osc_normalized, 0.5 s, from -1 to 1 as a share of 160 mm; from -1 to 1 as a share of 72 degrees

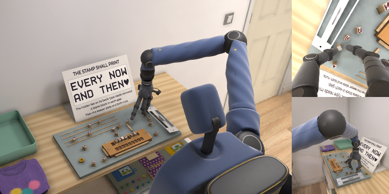R 769 -239 75, -2 0 -100, -50 87 1, 73, tips 0 -20 177, 15 25 178, -15 126 155. Base. Camera -498 650 1310, 66 -46 -60, -54 -84 6

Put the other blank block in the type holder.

[0.001, 0.000, -0.013, 0.002, -0.003, -0.001, 0.04, 0.000, 0.000, 0.000, 0.000, 0.000, 0.000, 0.000, 0.000, 0.000, 0.000, 0.000, 0.000]
